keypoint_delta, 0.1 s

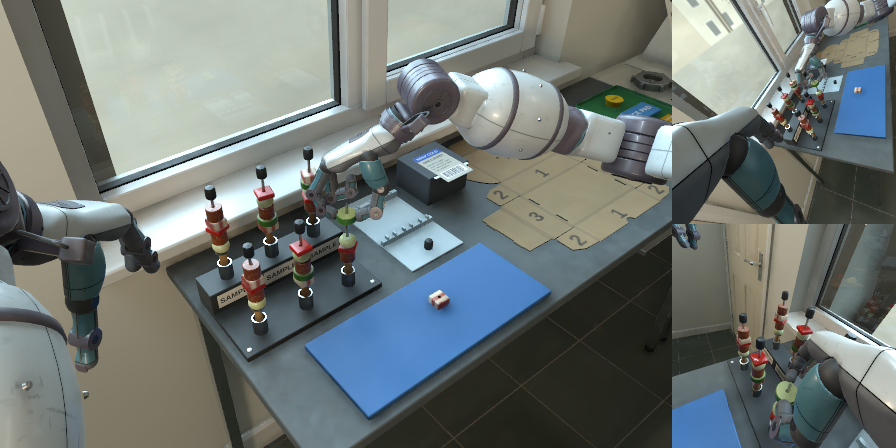R -1 612 780, -8 94 -34, -97 0 23, 15, tips 25 33 133, 26 81 135, 9 56 78. L -256 459 445, 0 100 0, -15 0 -99, 119, tips 22 14 152, 30 -130 154, 6 -130 154. Base. Camera 1576, -2 62 78, 100 3 0

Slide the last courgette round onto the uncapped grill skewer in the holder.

R500529500484500502513500496t500502499i501493498m500500500 L500500500 B500500500
